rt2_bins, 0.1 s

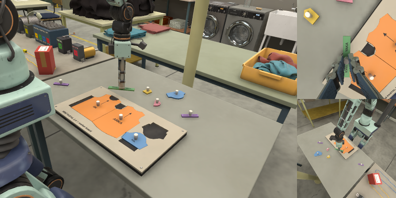R 464 33 76, -3 -3 -100, -64 -77 4, 12. Base. Camera -113 -548 498, 68 51 -52, 63 -77 7

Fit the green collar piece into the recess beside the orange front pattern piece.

0 120 134 128 126 129 142 255 128 128 128
